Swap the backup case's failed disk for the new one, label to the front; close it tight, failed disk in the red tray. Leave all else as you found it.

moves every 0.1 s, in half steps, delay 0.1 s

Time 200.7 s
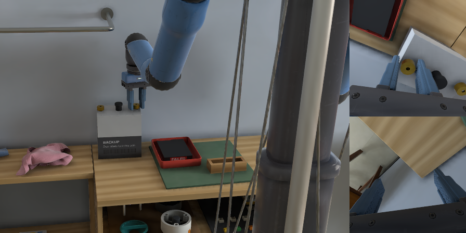C522 R617657681499599510407496537094e619616597 L471663671500600500415500448032e496607595

L500498500500390500500
L500500500500390500500
L500500500502390501500
L500498500502390501500
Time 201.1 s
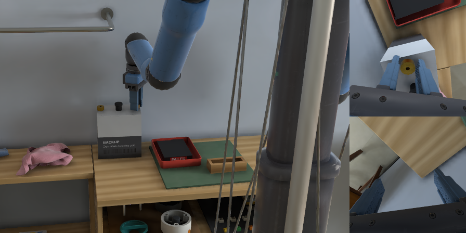C522 R617657681499599510407496537094e619616597 L471663671500600500483500401032e496606595

L501498498500390500500
L501500498500396500500
L500500500500436500500
hold
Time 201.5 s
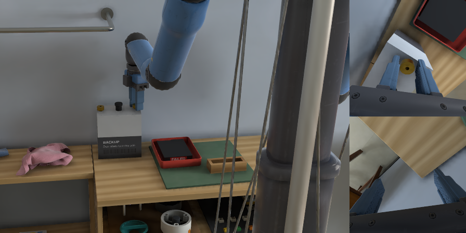C522 R617657681499599510407496537094e619616597 L472662671500600500561500421032e496607595

hold
hold
L498500499500500500485
hold
L498498499500504500500
